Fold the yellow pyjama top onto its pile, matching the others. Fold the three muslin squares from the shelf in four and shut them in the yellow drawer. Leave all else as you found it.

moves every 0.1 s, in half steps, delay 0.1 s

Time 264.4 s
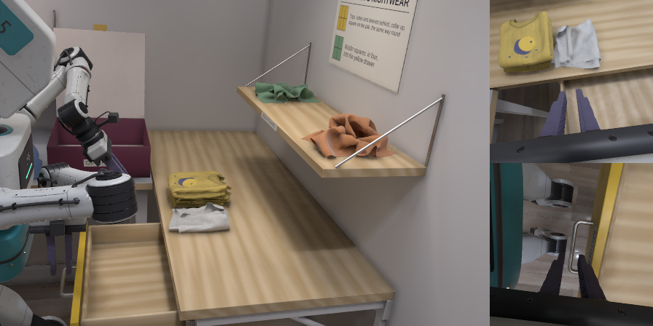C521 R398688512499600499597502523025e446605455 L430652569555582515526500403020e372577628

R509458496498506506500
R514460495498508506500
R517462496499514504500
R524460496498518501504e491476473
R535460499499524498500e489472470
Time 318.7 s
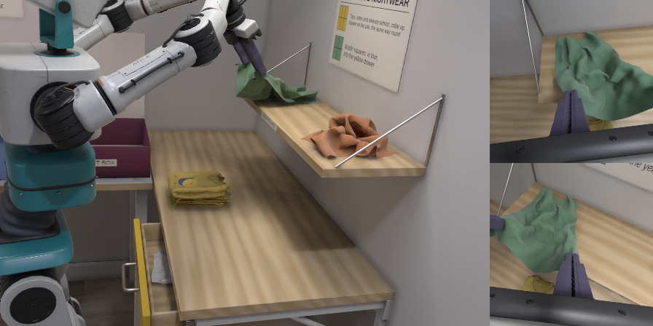C521 R517564600550580533557499418002e478535506 L504565643551584520534502406002e402538638

R475470441493498505500 L452470463499498507500
R472470441492498506500 L448470459499498507500
R469472438492500506500 L446472455499500507500
R468474440493500508500 L445474454498500509500
R468478440495500506500 L444478451498500509500
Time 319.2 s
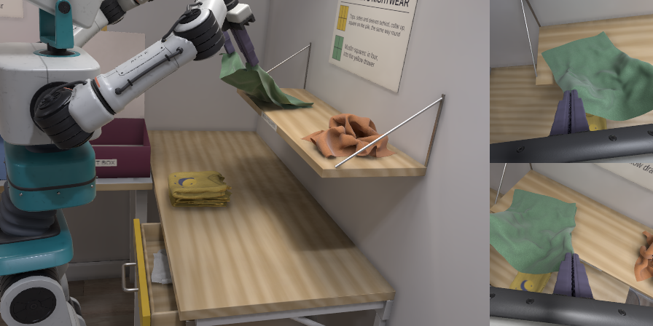C521 R509556583546584529558497419002e479530494 L490557632545587520535503406002e396533637

R466482441493498505500 L444482448499500507500e477476496
R465486440492498506500 L446486450499500507500e477478496
R465492440492500506500 L447492451498500509500e483484495
R466496441493500508500 L450498451498500509500
R468500443493500508500e491482455 L453500451498500509500
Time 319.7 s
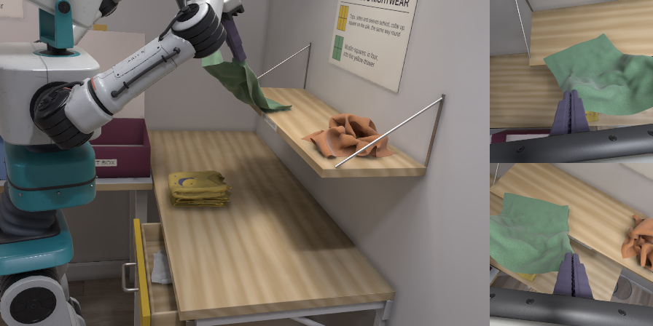C521 R500553567542587525559495419002e480528483 L476553618540590519535504406002e390528637

R467502444493500508500e484476451 L454500449498500509500
R464500441493502508500e481476452 L454500446498500509500
R464502441492500509500e487486454 L455502445499502507500
R465502443492500509500e486488456 L457502446499502507500
R464504444495500509500e483486453 L458504445496500507500e485476484
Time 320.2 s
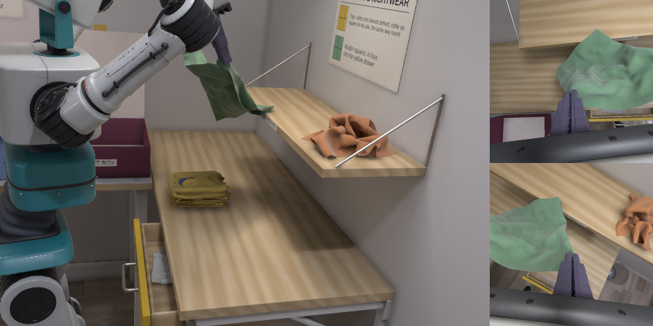C521 R491553552536591520559494420002e477523472 L465554605535592518534505406002e388525635

R462504443495502509500e486492456 L458504445496500507500e482470479
R461504442493500508500e487496460 L457504443498500509500e490476481
R462506443493500508500e482492457 L459506443498500509500e500484482
R464508444492500509500e482494457 L464508441498500509500e503486481
R463508449493500508500 L464508444498502506500e503486481
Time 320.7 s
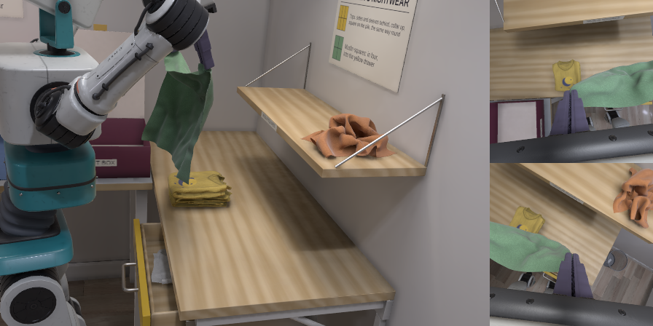C521 R480555535529594515559494420002e472520457 L453555588528595516533506406002e386518629

R475506468495500506500 L478506465499502504500
hold
hold
L500500503
hold
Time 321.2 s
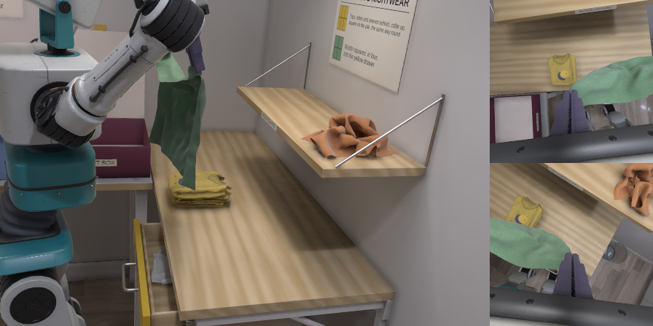C521 R477556531527595513560494420002e471521454 L450556583526595515533506406002e387517627

hold
L500498500
L498498499
hold
hold
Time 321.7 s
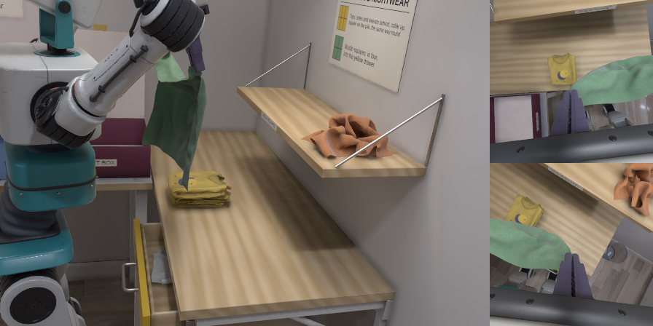C521 R477556531527596513560494420002e471521454 L449556583526595515532506406002e386517627

hold
hold
hold
hold
hold
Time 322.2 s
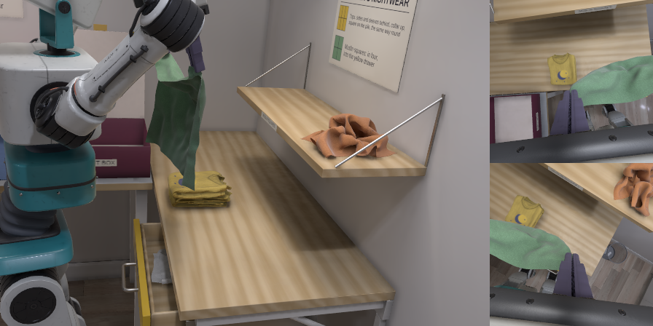C521 R477556531527596513560494420002e471521454 L449556583526595515532506406002e386517627

B500500497
B500500485
B500500467
R501500496 L503500497 B500500451
B500500443
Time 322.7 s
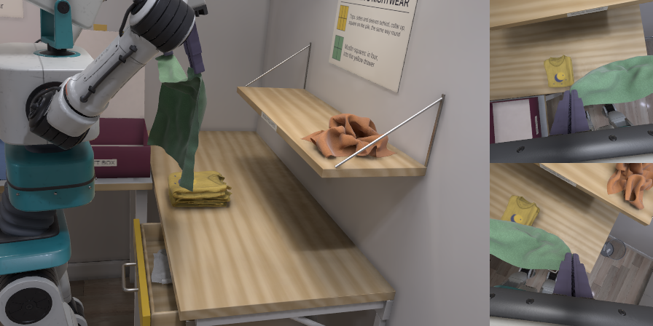C521 R478556522528596510552494415002e465521446 L455556577527595512524506403002e396517626

B500500445
B500500455
R499500502500502500500 B500500471
B500500489
R501500503500500500500 L499500502
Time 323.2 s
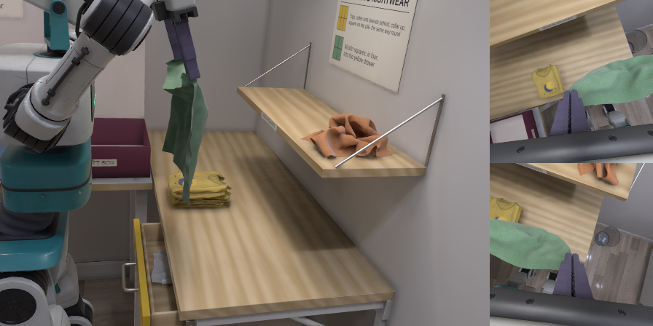C521 R477556508529595506539494408002e453521435 L462556565529595509510506401002e411517622

hold
hold
hold
hold
hold
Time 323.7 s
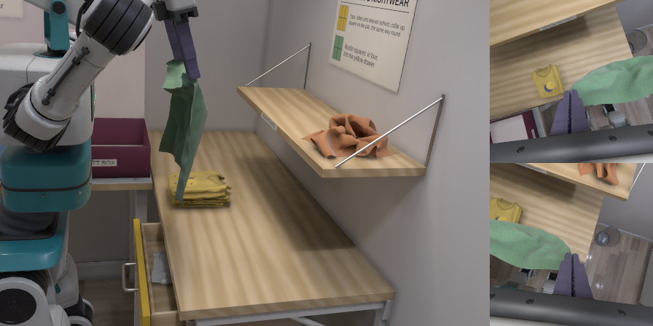C521 R477556509529595507540494408002e454521435 L461556565529595509510506401002e410517623

hold
hold
hold
hold
E496505
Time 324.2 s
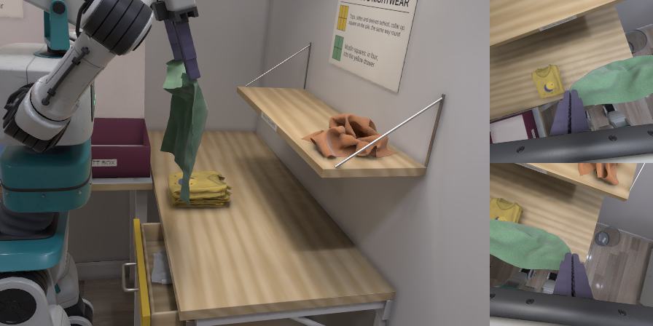C521 R477556509529595507540494408002e454521435 L461556565529595509510506401002e410517623

E482525
E463553
E449573
E450572
E466549
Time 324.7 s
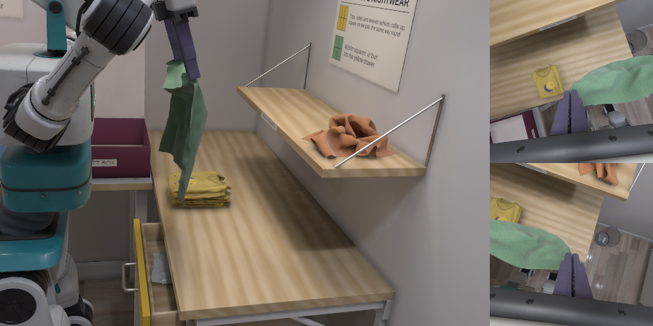C521 R477556509529595507540494408002e454521435 L462556565529595509510506401002e410517623

hold
hold
hold
hold
hold
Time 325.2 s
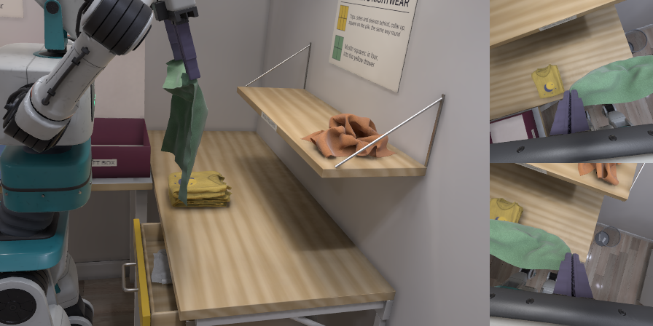C521 R477556509529595507540494408002e454521435 L461556565529595509510506401002e410517623

hold
hold
hold
hold
hold
R491502496498500501500 L489504503501500502500
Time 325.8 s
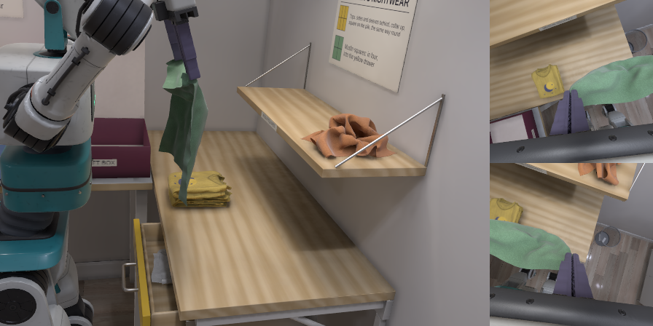C521 R477556509529595507540494408002e454521435 L461556565529595509510506401002e410517623

R482506491496500501500 L480506505503498503500
R478508490496502501500 L476506506503498503500
R480506491495502503500 L474506506505500505500
R479506493493500502500 L476506506505500505500
R479508493493500502500 L478508507503498505500
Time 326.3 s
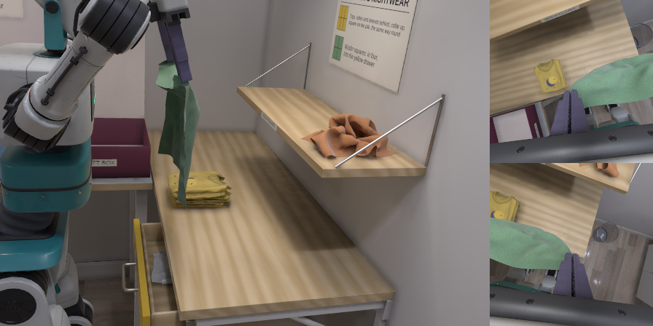C521 R472557506528596502539490408002e453520435 L455557567525596512511510401002e409516623

R478508490495502503500 L476508506503498505500
R480506491495502503500 L476508506505498505500
R480506491496500501500 L476506506505500505500
R480506491496500501500 L478506505503500505500
R487504495 L484504504
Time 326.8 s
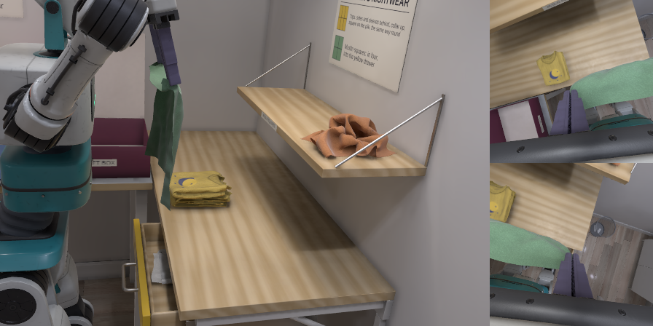C521 R466559504526596497538487409002e452520435 L449559568521597515512513402002e407516624

R496502499498500501500
hold
hold
hold
hold
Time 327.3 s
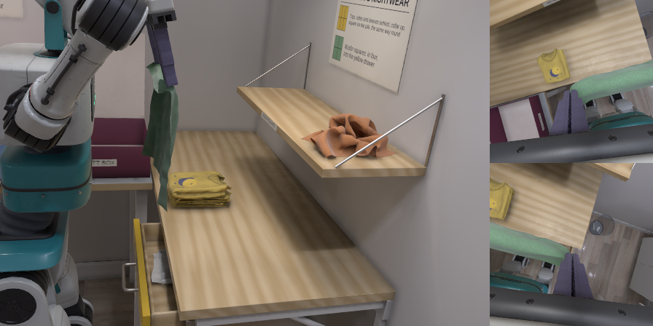C521 R465559503526597496538486409002e452519435 L448559569521597516512513402002e407516625

hold
hold
hold
hold
hold
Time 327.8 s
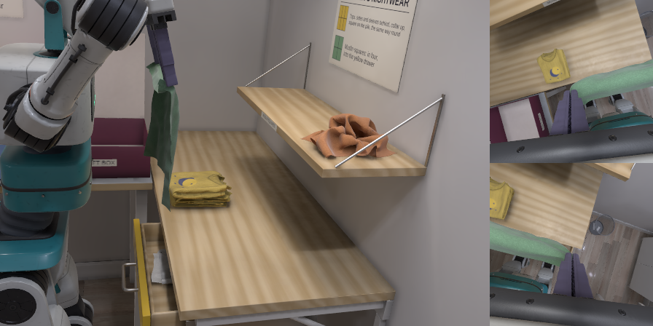C521 R465559503526597496538486409002e452519435 L448559569521597516512513402002e407516625

R500504500 L500504500
R500514498e493510496 L500514500e495510497
R500526498e493524496 L500526500e495522497
R500534500e498536500 L500536500e499534498
R502544500e502542499 L502544500e502540500
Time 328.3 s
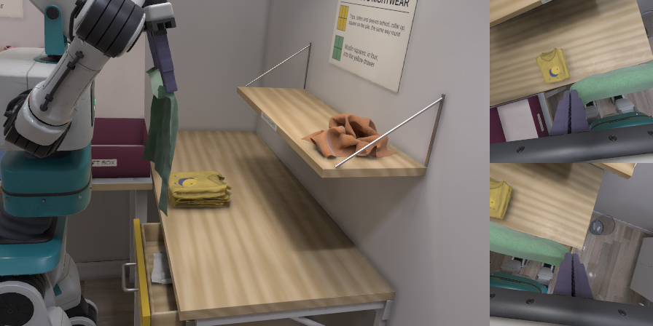C521 R465565503526597496538486409002e451524435 L448565569521597516512513402002e406521625

R502552500e503544497 L502552500e501544502
R500546500e500542498 L500546500e502542500
R498540500e500540500 L498540500e500540498
R498538500e500540500 L500538500e500540498
R500540500e500542500 L500540500e500540498
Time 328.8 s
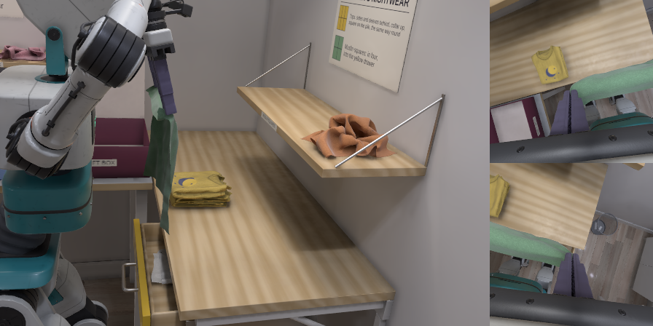C521 R465577503526597496538486409002e452536435 L448577569521597516512513402002e407532625

R502542500e500542500 L500542500e500542498
R500542500e500542500 L500542500e500542500
R500538500e500540500 L500540500e500540498
R500538500e500540500 L500538500e500540498
R500540500e500542500 L500540500e500540498
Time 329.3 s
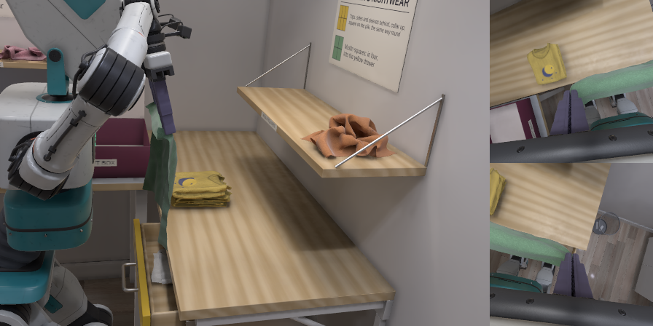C521 R466588503526597496538486409002e452547435 L448589569520597516512513402002e407544625

R500544500e500542500 L500542500e500542500
R500544500e500542498 L500542500e500542500
R500540500e500542500 L500540500e500540500
R500538500e500540500 L500540500e500540498
R500538500e500540500 L500540500e500540498
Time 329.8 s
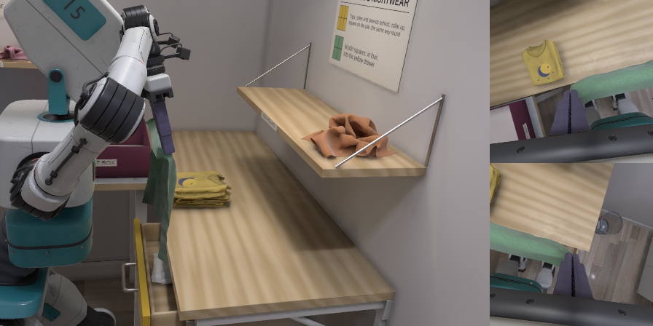C521 R466600503526597496538486409002e452558435 L448600569521597516512513402002e407555625

R500536500e498538500 L500534500e499538498
R500526500e496534501 L500524500e497534495
R500514500e498520501 L500514500e499520498
Le500506498
hold
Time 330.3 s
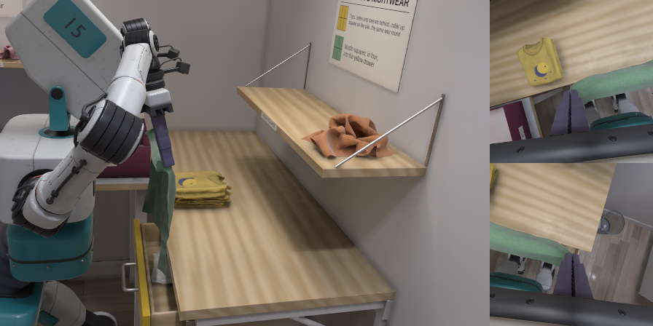C521 R466606503526597496538486409002e451565435 L448606569521597516512513402002e406562624

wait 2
R500500500
R500502500 L500502500
R502516500502500499500 L502516500500500498500
R506534501505500497500 L506534501499500496500
R510540501 L510540502
R515538504502500499500 L513538505499500498500
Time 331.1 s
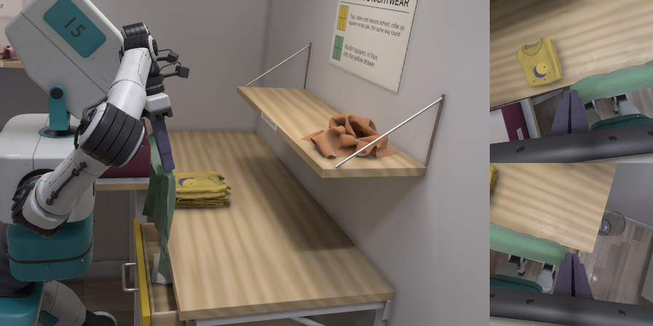C521 R466610504527596498538488408002e453568433 L449610569522596515512513402002e407564626

R519538505505500497500 L517538506497500495500
R521538505505500497500 L521538505497500495500
R527536507503500497500e508512492 L527536507499500496500
R535536507501500494500 L535536509501500494500
R543536509501500494500 L543536511501500494500e511512505
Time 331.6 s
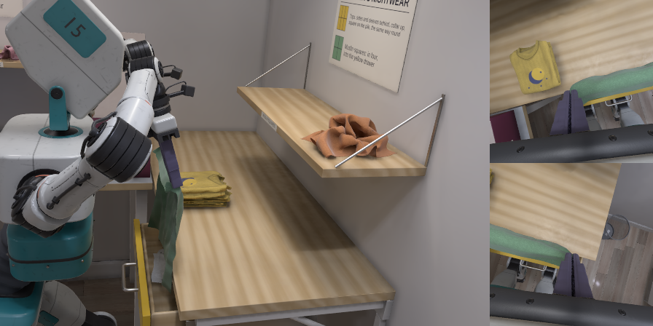C521 R473621505529596501538489408002e456572431 L455621571526595514513511401002e410568630

R550534513501500494500 L550534513501502494500
R554532514501500494500 L554532514501502494500
R554532514502500492500 L554532514502500492500
R550530513502498492500 L552530513502500492500
R548528512502498492500e513510505 L550528513502502492500
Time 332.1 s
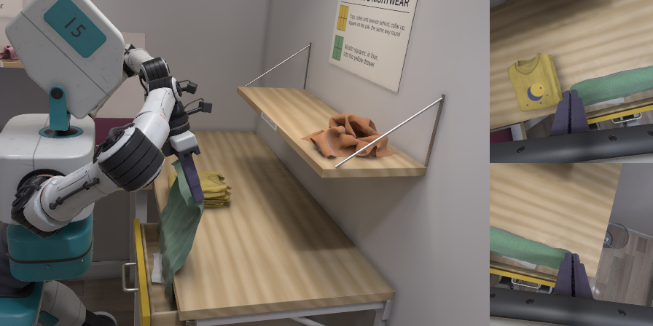C521 R487630509535594502537488408002e462577433 L469630574531594516513512402002e415573631

R550526513502500492500e511508507 L550526513502502492500
R550526513502500492500 L550526513502500492500
R550524513502500492500 L550524513502500492500e513510499
R550524513502500492500 L548524512502500492500
R548524512502500492500 L548524512502500492500
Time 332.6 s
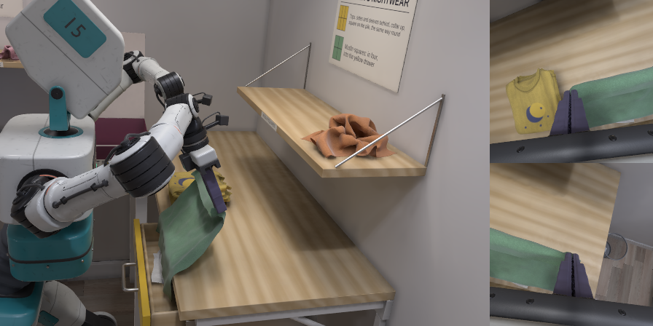C521 R500637512541591504537487408002e466580435 L483637578537591517513513402002e419577631

R548526512502500492500 L548526512502502492500
R548526512502498492500 L546526512502502492500
R546526512504498493500 L546526512502500492500
R547528510504500493500 L546528512502500492500
R547528510502500492500 L546528512502500492500
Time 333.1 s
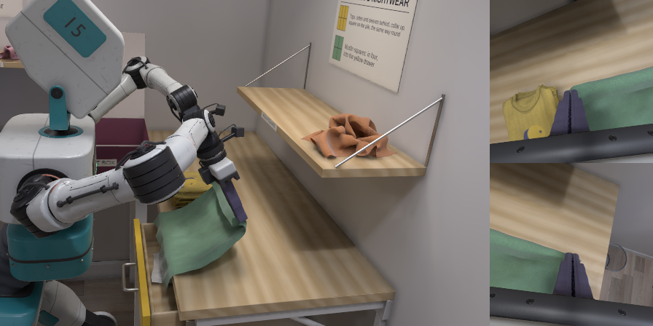C521 R513644516546588506537487408002e470585438 L496644581543588519514514402002e424582630

R546528512502500492500e511510513 L546528512502500492500
R542528513502500492500 L545528511501502494500
R541524510502500492500 L541526510501502494500
R539524510501500494500 L539524510500500492500e509510496
R537522509501498494500 L535522509502500492500
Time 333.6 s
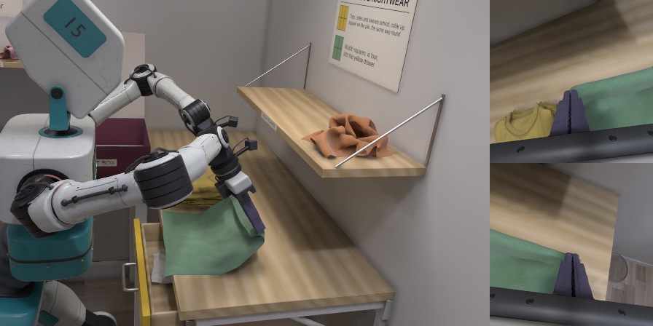C521 R525652519552585508536486408002e473588442 L508652585548585520514515402002e429586629

R533520508501498494500 L533520508501500494500
R531520506501500494500 L531520506501500494500
R531520508501500494500 L531520508
R529520507501500494500 L531518508501502494500
R527516507 L527518507
